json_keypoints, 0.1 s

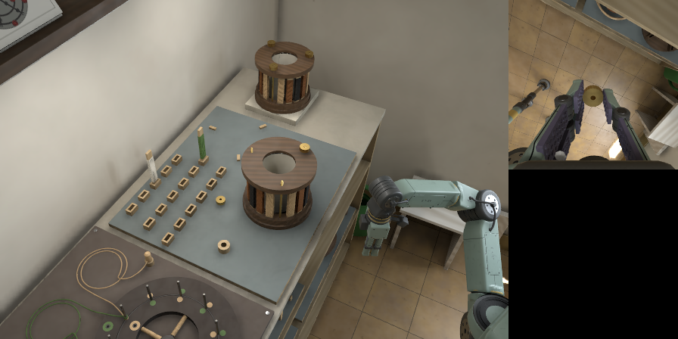R 598 84 733, 0 0 -100, 75 -66 0, 25. Base. Camera 175 868 1916, 54 -43 -72, -63 -78 0
{"arm": {"points": [598.8, 84.0, 853.0, 581.5, 98.4, 733.0, 615.4, 68.9, 733.0]}, "base": [0.0, 0.0, 0.000]}

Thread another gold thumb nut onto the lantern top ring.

{"arm": {"points": [598.9, 84.0, 864.5, 583.7, 96.5, 744.5, 613.3, 70.7, 744.5]}, "base": [0.1, 0.0, 0.000]}
